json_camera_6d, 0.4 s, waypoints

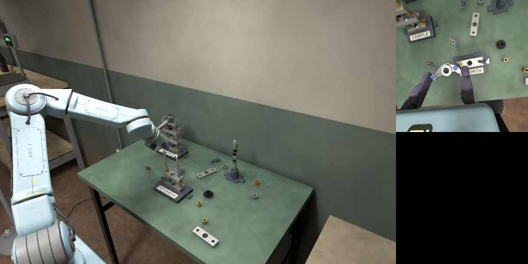R -131 61 1070, 41 50 77, 77 27 -58, 58. Base. Camera 767, -5 -88 -47
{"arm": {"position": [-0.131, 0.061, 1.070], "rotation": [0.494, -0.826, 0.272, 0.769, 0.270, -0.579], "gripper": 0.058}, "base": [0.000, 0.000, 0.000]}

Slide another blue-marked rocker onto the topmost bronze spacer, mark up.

{"arm": {"position": [-0.130, 0.068, 1.075], "rotation": [0.491, -0.827, 0.272, 0.773, 0.270, -0.575], "gripper": 0.049}, "base": [0.000, 0.000, 0.000]}
